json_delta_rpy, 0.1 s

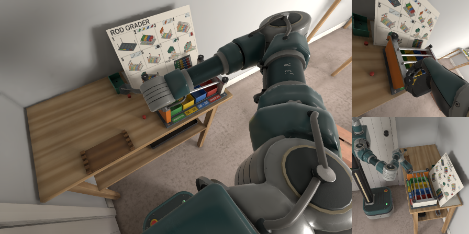R 435 -194 132, 1 0 -100, 73 -69 1, 20, tips 14 28 124, 24 62 124, 6 64 125, -10 43 55, -22 41 51. Base. Head -32 59. Camera 109 -40 628, 44 -27 -85, -53 -85 0

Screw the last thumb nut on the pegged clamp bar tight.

{"arm": {"grip": 0.05}}
